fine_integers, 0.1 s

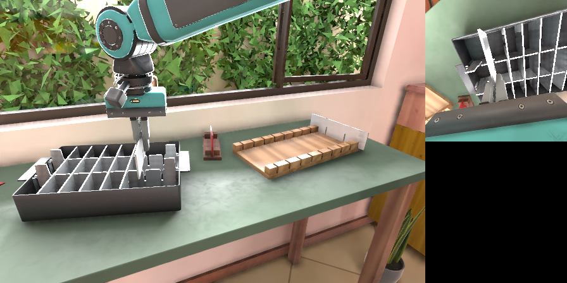R 655 361 870, 6 -3 -100, 45 90 0, 2. Camera 153 513 1103, 76 -50 -41, -55 -84 0
65489,36132,87013,7045,29955,-212,245

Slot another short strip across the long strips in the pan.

65286,36190,85150,7045,29943,-212,47
